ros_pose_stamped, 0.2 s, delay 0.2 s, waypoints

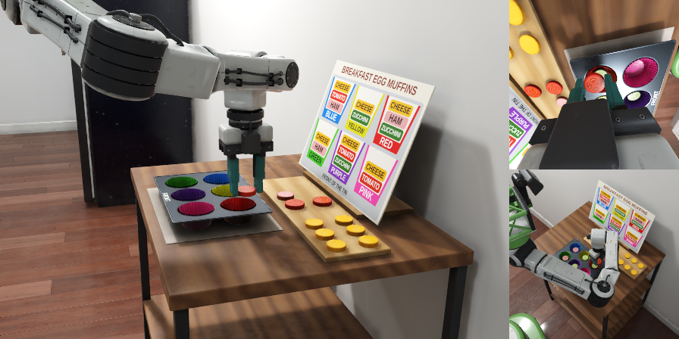R 698 -12 77, 1 0 -100, -96 -27 -1, 38. Base. Camera 699 -1043 442, 1 95 -31, 100 -1 0
pose: {position: {x: 0.6976, y: -0.0117, z: 0.0770}, orientation: {x: -0.797, y: 0.604, z: -0.004, w: 0.001}}
gripper: {position: 0.0383}
base: {forward: 0.0000, left: 0.0000, turn_left: 0.000}

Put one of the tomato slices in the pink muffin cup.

pose: {position: {x: 0.6118, y: -0.0211, z: 0.0664}, orientation: {x: -0.795, y: 0.606, z: -0.003, w: 0.000}}
gripper: {position: 0.0381}
base: {forward: -0.0001, left: -0.0004, turn_left: 0.000}
